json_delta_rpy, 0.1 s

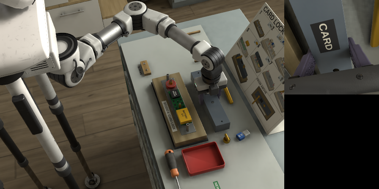R 734 -94 896, 0 1 -100, 100 -1 0, 56. Base. Camera 374 -912 2013, 8 64 -77, 97 -24 -10

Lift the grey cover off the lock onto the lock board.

{"arm": {"position": {"x": -0.2, "y": 0.0, "z": -3.7}, "grip": 0.42}}
